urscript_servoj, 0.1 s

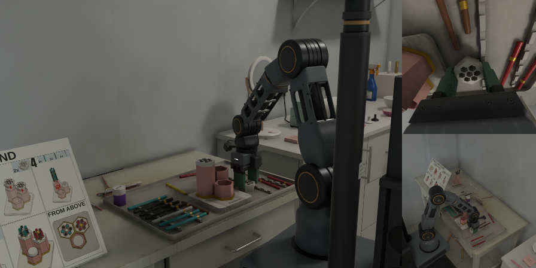R joints 22 13 124 0 43 -17, 395 -135 35, 0 0 -100, -8 -100 0, 51. Torso joints 333. Base. Camera -386 956 537, 65 -72 -25, -75 -66 -2
servoj([0.3843, 0.2211, 2.1665, -0.0002, 0.7527, -0.3006])
rq_move(118)
set_torso([0.333])
set_base([0.000, 0.000, 0.0000])

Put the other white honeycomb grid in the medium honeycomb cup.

servoj([0.3843, 0.2069, 2.1628, 0.0001, 0.7703, -0.3010])
rq_move(135)
set_base([0.000, 0.000, 0.0001])
